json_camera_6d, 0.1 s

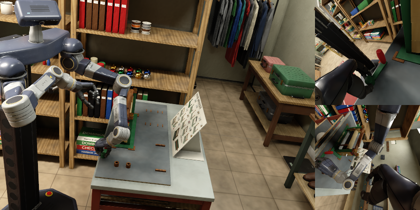R -302 -4 1473, 57 81 14, 40 -43 81, 18, tips 15 24 124, 15 70 126, 6 44 74, -10 40 66, -21 39 60. L -301 273 1713, -14 85 51, 86 35 -36, 18, tips 15 -29 124, 24 -63 126, 6 -62 125, -10 -43 56, -22 -42 51. Base. Camera 1114, 14 -88 -46
{"right": {"position": [-0.302, -0.004, 1.473], "rotation": [-0.715, 0.407, 0.569, 0.400, -0.430, 0.810], "gripper": 0.018, "thumb": [0.015, 0.024, 0.124], "index": [0.015, 0.070, 0.126], "middle": [0.006, 0.044, 0.074], "ring": [-0.010, 0.040, 0.066], "little": [-0.021, 0.039, 0.060]}, "left": {"position": [-0.301, 0.273, 1.713], "rotation": [0.483, -0.393, 0.782, 0.865, 0.353, -0.357], "gripper": 0.018, "thumb": [0.015, -0.029, 0.124], "index": [0.024, -0.063, 0.126], "middle": [0.006, -0.062, 0.125], "ring": [-0.010, -0.043, 0.056], "little": [-0.022, -0.042, 0.051]}, "base": [0.000, 0.000, 0.000]}

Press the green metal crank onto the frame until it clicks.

{"right": {"position": [-0.302, -0.004, 1.473], "rotation": [-0.716, 0.406, 0.568, 0.400, -0.428, 0.810], "gripper": 0.018, "thumb": [0.016, 0.024, 0.124], "index": [0.015, 0.070, 0.125], "middle": [0.006, 0.043, 0.073], "ring": [-0.010, 0.040, 0.065], "little": [-0.021, 0.039, 0.060]}, "left": {"position": [-0.301, 0.274, 1.714], "rotation": [0.481, -0.416, 0.772, 0.866, 0.360, -0.345], "gripper": 0.003, "thumb": [0.017, -0.054, 0.115], "index": [0.021, -0.045, 0.119], "middle": [0.006, -0.049, 0.119], "ring": [-0.010, -0.043, 0.056], "little": [-0.021, -0.041, 0.051]}, "base": [0.000, 0.000, 0.000]}
